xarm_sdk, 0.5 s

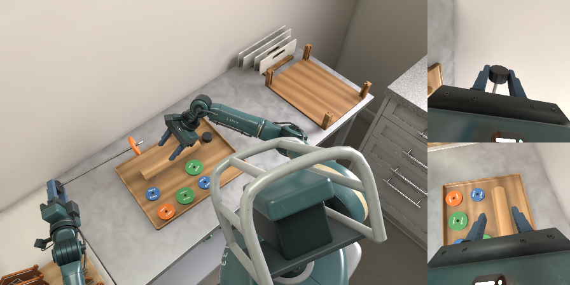R 582 -155 112, 23 62 -75, 97 -17 16, 56. L 652 192 229, 91 -40 -7, 16 19 97, 39. Base. Camera -37 241 1148, 41 -41 -81, -73 -68 -2
right.set_servo_cartesian([582.3, -155.0, 111.6, 168.0, -39.9, 87.5])
right.set_gripper_position(432)
left.set_servo_cartesian([651.6, 191.7, 228.7, 94.3, 13.8, 67.4])
left.set_gripper_position(299)
base.move(0.0, 0.0, 0.0)

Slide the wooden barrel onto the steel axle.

right.set_servo_cartesian([587.7, -163.4, 89.5, 171.4, -30.4, 84.1])
left.set_servo_cartesian([651.4, 191.7, 229.2, 94.3, 14.0, 67.4])
left.set_gripper_position(212)
